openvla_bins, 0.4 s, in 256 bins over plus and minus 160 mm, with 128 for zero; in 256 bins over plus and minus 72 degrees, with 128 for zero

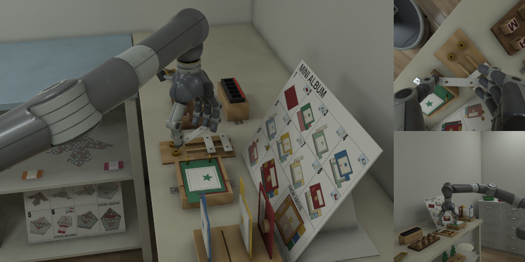R -11 -2 1284, 4 85 53, 62 -44 65, 90, tips 0 -58 176, 30 49 178, 0 56 178, -30 51 178. Base. Camera 746, -3 -86 -52

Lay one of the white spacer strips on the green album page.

132 138 113 129 166 152 126 128 127 128 128 129 128 128 129 128 128 129 128 128 128 128
